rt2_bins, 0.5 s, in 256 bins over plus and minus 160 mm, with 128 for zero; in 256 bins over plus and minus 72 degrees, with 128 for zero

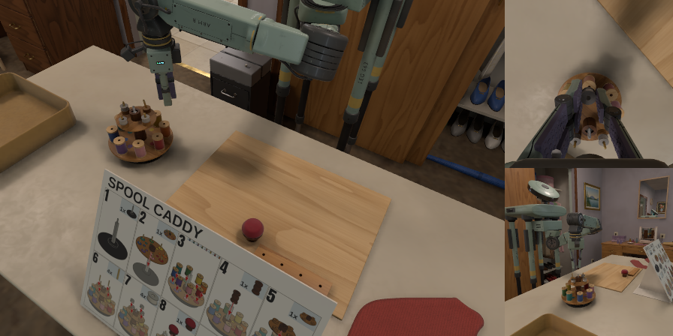R 634 -228 164, -1 0 -100, 73 69 -1, 18. Base. Camera 1168 325 709, -60 -32 -73, -52 85 5

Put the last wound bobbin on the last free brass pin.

0 146 82 132 128 128 129 234 128 128 128
